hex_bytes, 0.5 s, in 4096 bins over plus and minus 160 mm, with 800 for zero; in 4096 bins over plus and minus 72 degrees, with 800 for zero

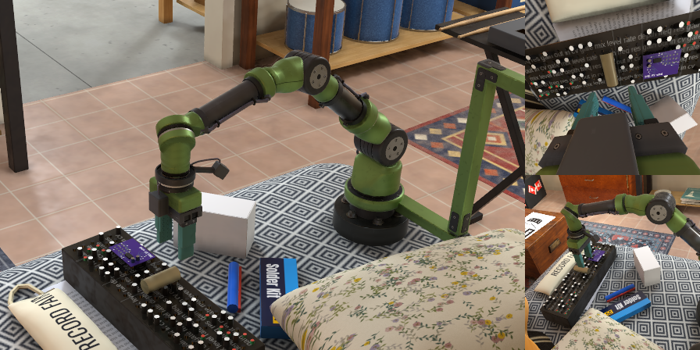R -115 893 1312, -1 100 0, -65 0 76, 56. Camera 1624, 2 49 87, 100 -5 0

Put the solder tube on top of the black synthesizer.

73C8056978057F7800000
